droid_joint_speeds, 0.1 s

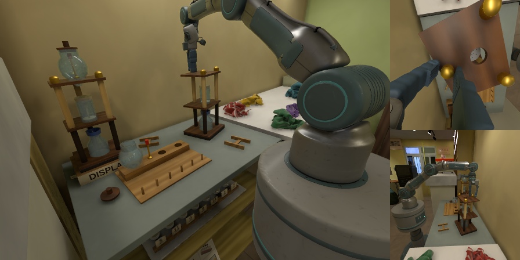R joints -9 48 45 -1 88 -79, 729 104 356, -1 -1 -100, -100 5 1, 34. Torso joints 197. Base. Camera -227 411 453, 87 -27 -41, -32 -95 -6

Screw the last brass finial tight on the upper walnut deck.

[0.05, 0.00, 0.00, 0.02, -0.01, -2.07, 0.62, 0.000, 0.000, 0.000, 0.00]
